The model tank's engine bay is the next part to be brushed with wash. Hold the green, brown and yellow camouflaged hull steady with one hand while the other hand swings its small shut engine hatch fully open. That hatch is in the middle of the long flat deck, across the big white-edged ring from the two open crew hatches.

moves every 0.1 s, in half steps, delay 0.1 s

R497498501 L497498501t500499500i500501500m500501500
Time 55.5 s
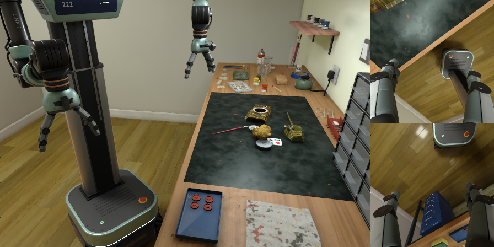C526 R417592414500600500576500565126t500425646i512574647m488574647e368560471 L515580536500600500424500435126t500575645i512426647m488426647e510492610

L507498499501502498500t500491500i500509500m500509500
L522500499500508496500t500488500i500512500m500512500
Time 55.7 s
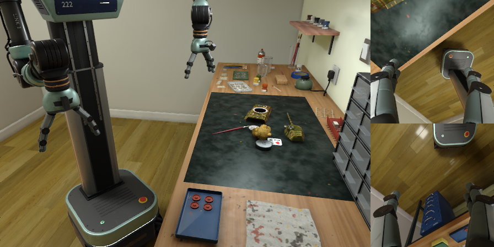C526 R417592414500600500576500565126t500425646i512574647m488574647e368560471 L515580536500600500424500435126t500574646i512427647m488427647e510492610

L536502496500514494500t500489500i500511500m500511500
L548504494501518492500t500492500i500511500m500511500
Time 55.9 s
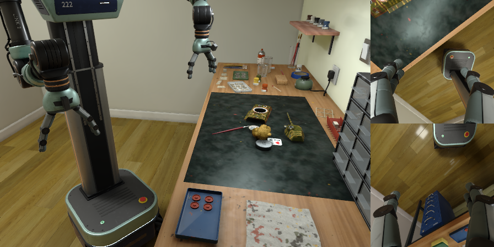C526 R417592414500600500576500565126t500425646i512574647m488574647e368560471 L518581536502600500421502438112t500565646i512436647m488436647e507499611

R498500499 L554506490500522489500t500493500i500511500m500511500
L562506492501528487500t500494500i500511500m500511500
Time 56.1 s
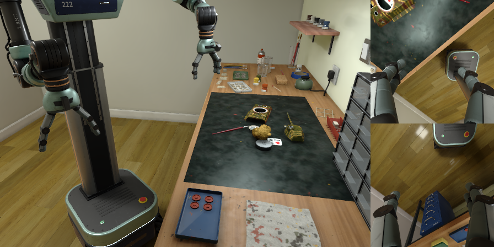C526 R417592414500600500576500565126t500425646i512574647m488574647e368560471 L523581535504600500418504443102t500561646i512442647m488442647e504508611

L567508489502532486500t500494500i500511500m500511500
L567508489501534483500t500494500i500511500m500511500
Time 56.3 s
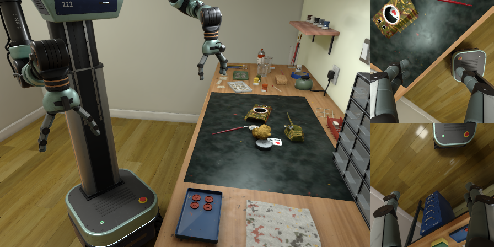C526 R417592414500600500576500565126t500425646i512574647m488574647e368560471 L531582534508600500412507453091t500557646i512449647m488449647e502514610

L565506491501536483500t500493500i500511500m500511500
L562504492501536483500t500492500i500511500m500511500
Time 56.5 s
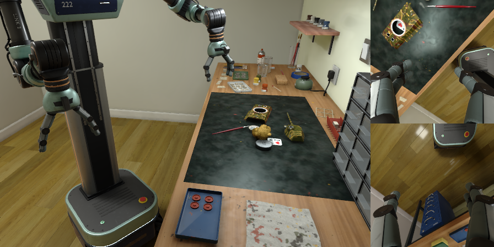C526 R417592414500600500576500565126t500425646i512574647m488574647e368560471 L538583533514599499407513464081t500553646i512455647m488455647e500520607

L560506493503534484500t500491500i500512500m500512500
L560506493503534484500t500491500i500512500m500512500
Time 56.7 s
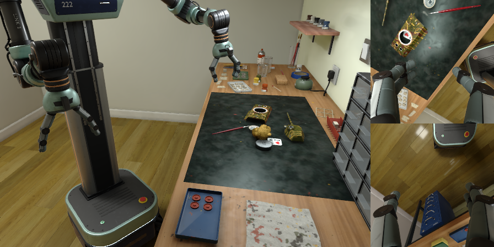C526 R417592414500600500576500565126t500425646i512574647m488574647e368560471 L545584532519598497404518477070t500549646i512461647m488461647e500523606

L558506492500534485500t500491500i500512500m500512500
L556506491500536485500t500491500i500513500m500513500
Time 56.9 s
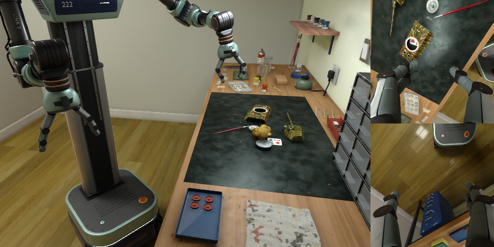C526 R417592414500600500576500565126t500425646i512574647m488574647e368560471 L552585531524597495403523489057t500543646i512468647m488468647e499525604

L560506491501536483500t500489500i500511500m500511500
L560506491501536483500t500488500i500506500m500506500
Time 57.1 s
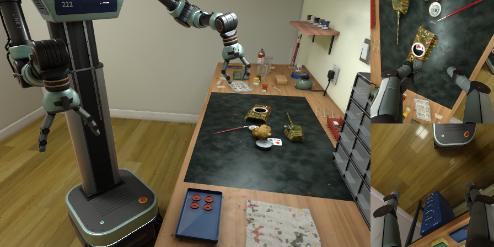C526 R417592414500600500576500565126t500425646i512574647m488574647e368560471 L558586530528596492404528502045t500538646i512476647m488476647e499526602

L562504492501534483500t500487499i500504499m500504499
L567506491501534483500t500490499
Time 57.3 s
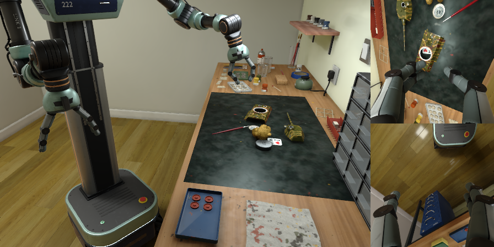C526 R417592414500600500576500565126t500425646i512574647m488574647e368560471 L565587529532594488407534514033t500530646i512480647m488480647e499528600

L567506491502534486500t500492498i500508498m500508498
L565506491502532486500t500496500i500501500m500501500
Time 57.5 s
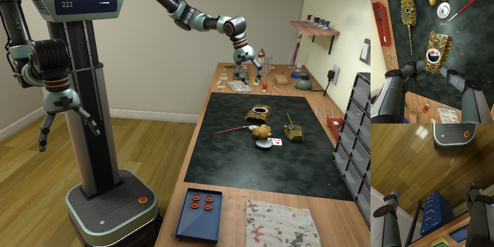C526 R417592414500600500576500565126t500425646i512574647m488574647e368560471 L573588528536592484411539525026t500524645i512481646m488481646e500529598

L560506491501528487500t500494498i500504499m500504499
L553504492500522489500t500487495i500508497m500508497
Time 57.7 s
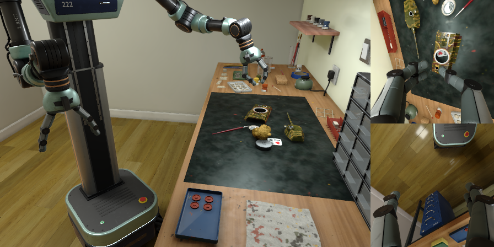C526 R417592414500600500576500565126t500425646i512574647m488574647e368560471 L580589526538590481416542535020t500521645i512484646m488484646e501531595

L542502494499516491500t500498500i500501500m500501500
L529500497500510494500t500503502i500496501m500496501
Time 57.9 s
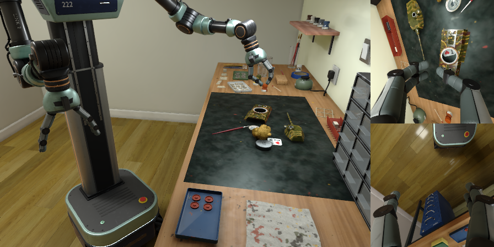C526 R417592414500600500576500565126t500425646i512574647m488574647e368560471 L585590526539589478421545541009t500514642i512488644m488488644e502532591

L516500498500506496500i500493502m500493502
L507498499501504498500
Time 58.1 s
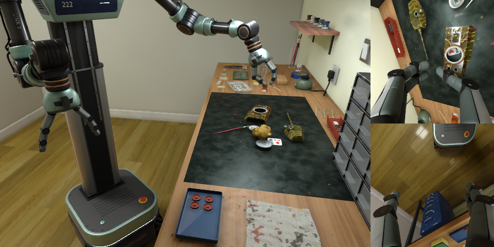C526 R417592414500600500576500565126t500425646i512574647m488574647e368560471 L588590525540589477423546544016t500518644i512485646m488485646e502533589

L503498499
hold
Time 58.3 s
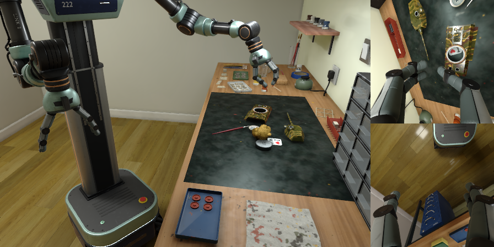C526 R417592414500600500576500565126t500425646i512574647m488574647e368560471 L589590525540589476424546545020t500519645i512482646m488482646e503533588

hold
L497496501
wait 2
L496494500
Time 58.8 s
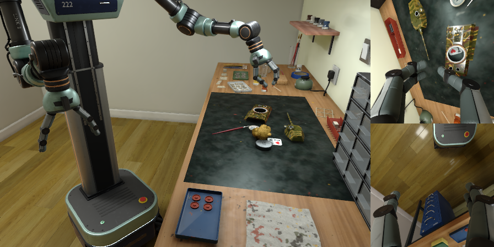C526 R417592414500600500576500565126t500425646i512574647m488574647e368560471 L590590525540589476424546545021t500520645i512482646m488482646e503533587

hold
L497494501
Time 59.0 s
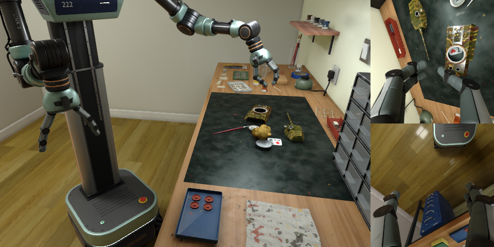C526 R417592414500600500576500565126t500425646i512574647m488574647e368560471 L589590525540589476424546545021t500520645i512482646m488482646e503533587

hold
L497496501
L496498500
L496510500
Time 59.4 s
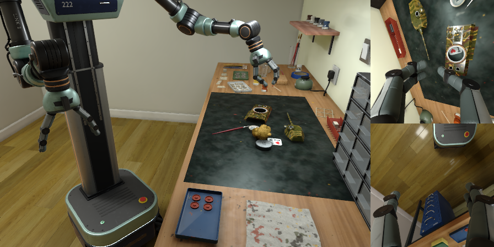C526 R417592414500600500576500565126t500425646i512574647m488574647e368560471 L589590525540589476424546545021t500520645i512482646m488482646e503533588

L497526501
L498544499
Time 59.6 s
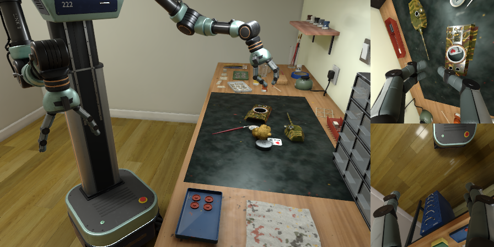C526 R417592414500600500576500565126t500425646i512574647m488574647e368560471 L589590525540589476424546545021t500520645i512482646m488482646e503534587

L497558501
L496560500
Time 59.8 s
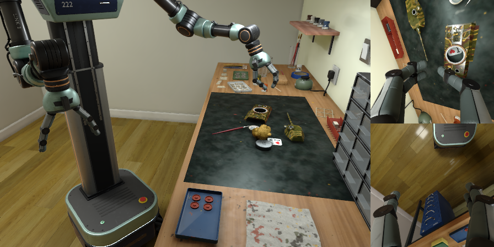C526 R417592414500600500576500565126t500425646i512574647m488574647e368560471 L589595525540589476424546545021t500520645i512482646m488482646e502535586

L496554500
L498540499
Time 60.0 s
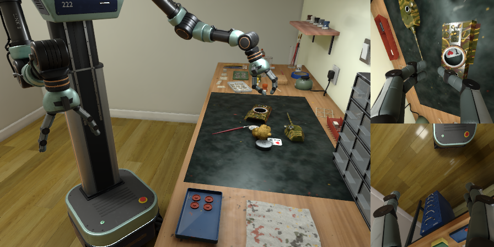C526 R417592414500600500576500565126t500425646i512574647m488574647e368560471 L589602525540589476424546545021t500520645i512482646m488482646e500538583

L498524499
L497512501
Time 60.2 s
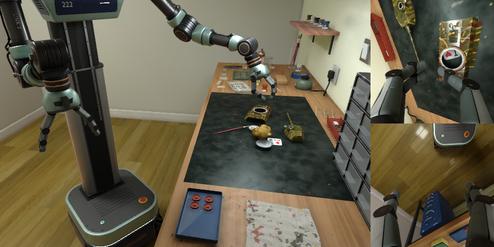C526 R417592414500600500576500565126t500425646i512574647m488574647e368560471 L589607525540589476423546545021t500520645i512482646m488482646e499540580

L497506501
L497502501
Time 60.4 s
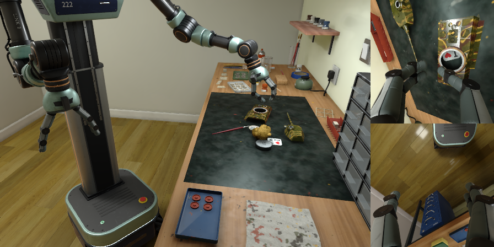C526 R417592414500600500576500565126t500425646i512574647m488574647e368560471 L589609525540589476424546545021t500520645i512482646m488482646e499540579

hold
hold
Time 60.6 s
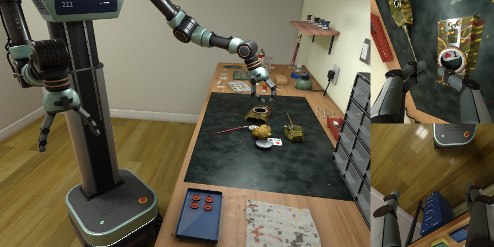C526 R417592414500600500576500565126t500425646i512574647m488574647e368560471 L589609525540589476424546545021t500520645i512482646m488482646e499541579

hold
L496504500497498501500
L494510500497496503500
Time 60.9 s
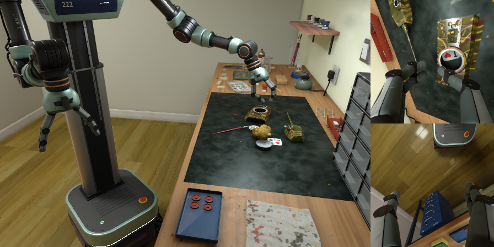C526 R417592414500600500576500565126t500425646i512574647m488574647e368560471 L589609525540589476424546545021t500520645i512482646m488482646e499541579

L494514500497496507500
L494514498496496509500
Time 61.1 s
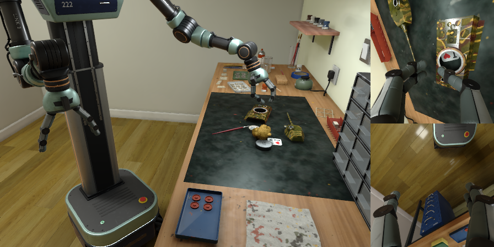C526 R417592414500600500576500565126t500425646i512574647m488574647e368560471 L589611525539589476422546543021t500520645i512482646m488482646e499541579

L499520497497496507500
L502526496498496506500
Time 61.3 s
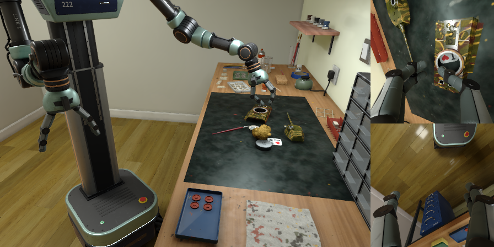C526 R417592414500600500576500565126t500425646i512574647m488574647e368560471 L588613525537590475420544541021t500520645i512482646m488482646e499541577

L502526494
L502526494
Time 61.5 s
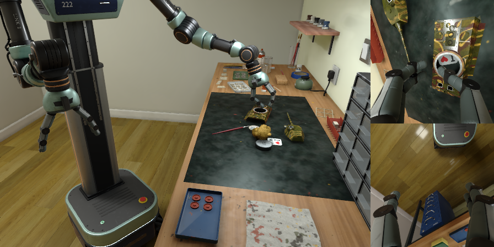C526 R417592414500600500576500565126t500425646i512574647m488574647e368560471 L589616525535590475419543540021t500520645i512482646m488482646e500541574

L505522498
L505518498
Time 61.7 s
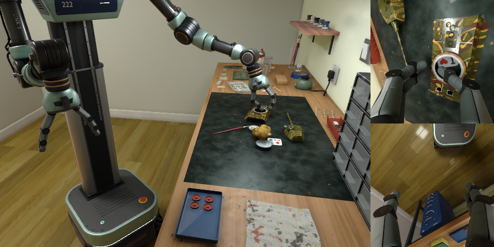C526 R417592414500600500576500565126t500425646i512574647m488574647e368560471 L589619524535590475418542539021t500520645i512482646m488482646e500541571

L504512500
L502506501
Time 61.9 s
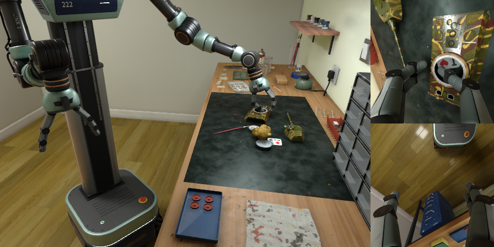C526 R417592414500600500576500565126t500425646i512574647m488574647e368560471 L590621524535590475418542540021t500520645i512482646m488482646e501541568

L500502500
hold
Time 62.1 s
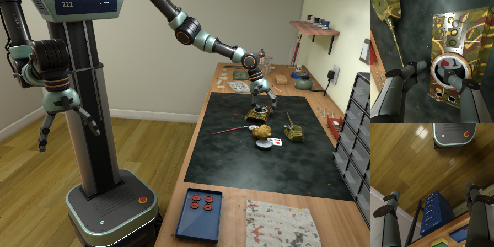C526 R417592414500600500576500565126t500425646i512574647m488574647e368560471 L591622524535590475418542540020t500519645i512482646m488482646e502541567

hold
L497500501
